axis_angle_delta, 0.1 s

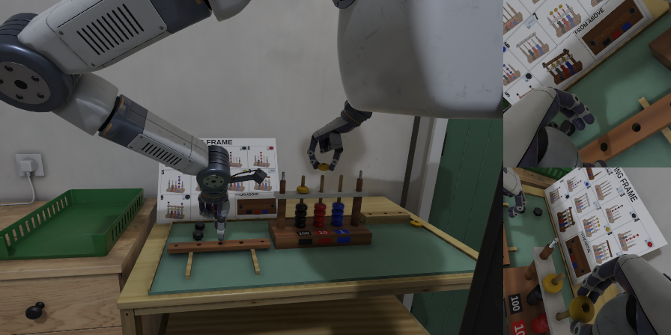R 451 -2 233, -1 -1 -100, 70 71 -1, 27, tips 15 25 124, 24 67 125, 6 67 125, -10 43 56, -22 42 51. L 401 288 75, 0 0 -100, -100 -1 0, 46, tips 15 -16 124, 23 -77 125, 6 -77 125, -10 -41 66, -21 -39 60. Base. Camera -254 295 411, 96 -13 -25, -13 -99 2

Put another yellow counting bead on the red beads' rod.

right position: 0.1 0.1 -0.4; rotation: 0.73 -0.68 0.09 0.4; gripper: 1.2; thumb: 0.1 1.2 -0.3; index: -0.1 -0.7 -0.2; middle: 0.0 -0.5 -0.2; ring: 0.0 0.0 0.0; little: 0.0 0.0 0.0
left position: 0.0 -0.1 0.0; gripper: 4.6; thumb: 0.0 0.0 0.0; middle: 0.0 0.0 0.0; little: 0.1 0.0 -0.1
base: 0.0 0.0 0.0
